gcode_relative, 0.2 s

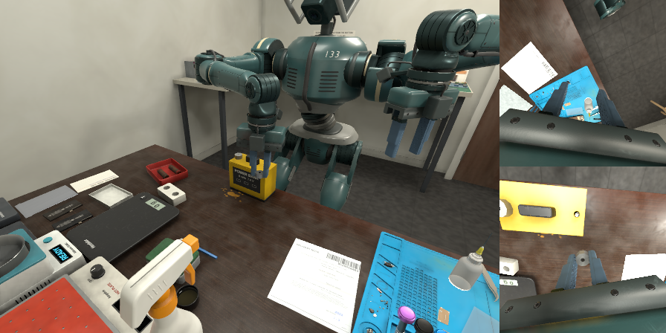R 487 32 123, 1 -1 -100, -30 95 -1, 21. L 403 324 231, 0 0 -100, -76 65 0, 50. Base. Camera 950 316 436, -72 -49 -48, -57 82 0

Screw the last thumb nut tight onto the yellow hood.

T1 G91 G1 X-27.6 Y-1.9 Z9.2 A0.1 B0.0 C22.2 S10.4
